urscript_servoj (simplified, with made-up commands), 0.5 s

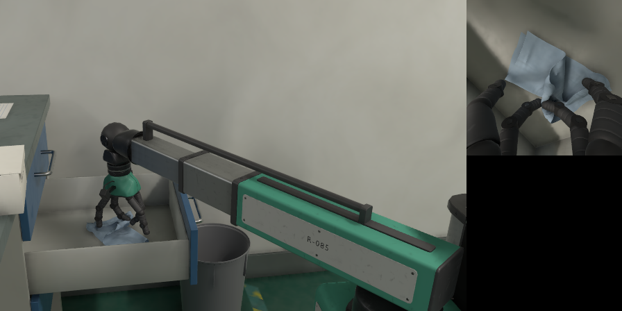R joints 53 143 160 -2 -93 -26, 508 -622 456, -6 1 -100, 89 -46 -6, 123, tips 19 -70 147, 18 69 147, -18 3 141, -18 -11 146. Torso joints 372. Camera 459 675 1180, -17 -91 -38, -99 16 4
servoj([0.9233, 0.143, 0.160, -0.0398, -1.6179, -0.4467])
rq_move(6)
set_thumb([0.019, -0.070, 0.147])
set_index([0.018, 0.069, 0.147])
set_middle([-0.018, 0.003, 0.141])
set_ring([-0.018, -0.011, 0.146])
set_torso([0.372])

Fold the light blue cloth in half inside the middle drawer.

servoj([0.9265, 0.144, 0.161, -0.0311, -1.6335, -0.4418])
rq_move(7)
set_thumb([0.018, -0.069, 0.147])
set_middle([-0.018, -0.007, 0.135])
set_ring([-0.018, -0.002, 0.144])
